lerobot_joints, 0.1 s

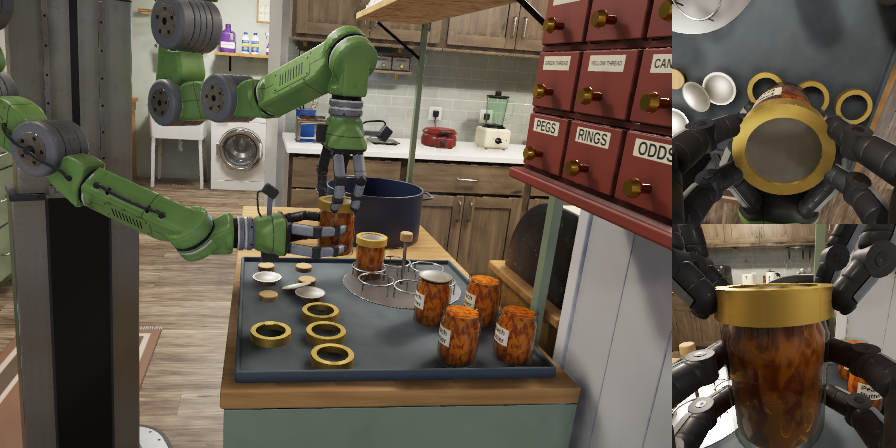R joints -42 3 48 23 128 -38 -22, 503 360 193, 34 94 0, 94 -34 1, 60, tips 18 -42 146, 18 34 146, -18 34 145, -18 -42 147. L joints 18 -7 94 29 113 155 -101, 499 365 255, 0 -1 -100, 96 -28 0, 54, tips 19 35 146, 18 -36 146, -18 -35 146, -18 35 146. Torso joints 808. Base. Camera 1320 -202 485, -79 55 -27, 55 83 7
{"right_j1.pos": -41.7, "right_j2.pos": 3.1, "right_j3.pos": 48.4, "right_j4.pos": 23.1, "right_j5.pos": 128.0, "right_j6.pos": -37.7, "right_j7.pos": -22.4, "right_grip.pos": 48, "right_thumb_x.pos": 18.3, "right_thumb_y.pos": -42.3, "right_thumb_z.pos": 146.5, "right_index_x.pos": 18.4, "right_index_y.pos": 33.9, "right_index_z.pos": 145.6, "right_middle_x.pos": -18.4, "right_middle_y.pos": 33.8, "right_middle_z.pos": 145.2, "right_ring_x.pos": -18.4, "right_ring_y.pos": -42.4, "right_ring_z.pos": 146.6, "left_j1.pos": 18.3, "left_j2.pos": -7.4, "left_j3.pos": 94.0, "left_j4.pos": 29.0, "left_j5.pos": 113.2, "left_j6.pos": 154.7, "left_j7.pos": -100.7, "left_grip.pos": 43, "left_thumb_x.pos": 19.1, "left_thumb_y.pos": 34.6, "left_thumb_z.pos": 146.0, "left_index_x.pos": 18.4, "left_index_y.pos": -35.7, "left_index_z.pos": 146.1, "left_middle_x.pos": -18.4, "left_middle_y.pos": -35.3, "left_middle_z.pos": 146.3, "left_ring_x.pos": -18.4, "left_ring_y.pos": 35.3, "left_ring_z.pos": 146.3, "t1.pos": 808.2, "forward.pos": 0.0, "left.pos": 0.0, "turn_left.pos": 0.0}

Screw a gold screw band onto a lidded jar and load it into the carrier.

{"right_j1.pos": -41.1, "right_j2.pos": 3.8, "right_j3.pos": 48.1, "right_j4.pos": 22.2, "right_j5.pos": 127.5, "right_j6.pos": -39.9, "right_j7.pos": -20.9, "right_grip.pos": 37, "right_thumb_x.pos": 18.3, "right_thumb_y.pos": -40.4, "right_thumb_z.pos": 146.5, "right_index_x.pos": 18.4, "right_index_y.pos": 31.4, "right_index_z.pos": 145.6, "right_middle_x.pos": -18.4, "right_middle_y.pos": 31.3, "right_middle_z.pos": 145.2, "right_ring_x.pos": -18.4, "right_ring_y.pos": -39.5, "right_ring_z.pos": 146.7, "left_j1.pos": 18.3, "left_j2.pos": -7.5, "left_j3.pos": 94.6, "left_j4.pos": 28.3, "left_j5.pos": 113.1, "left_j6.pos": 154.6, "left_j7.pos": -102.0, "left_grip.pos": 31, "left_thumb_x.pos": 18.2, "left_thumb_y.pos": 8.9, "left_thumb_z.pos": 137.7, "left_index_x.pos": 22.4, "left_index_y.pos": 2.3, "left_index_z.pos": 133.1, "left_middle_x.pos": -14.4, "left_middle_y.pos": 2.3, "left_middle_z.pos": 133.2, "left_ring_x.pos": -14.4, "left_ring_y.pos": -2.3, "left_ring_z.pos": 133.3, "t1.pos": 808.3, "forward.pos": -0.1, "left.pos": 0.1, "turn_left.pos": 0.0}
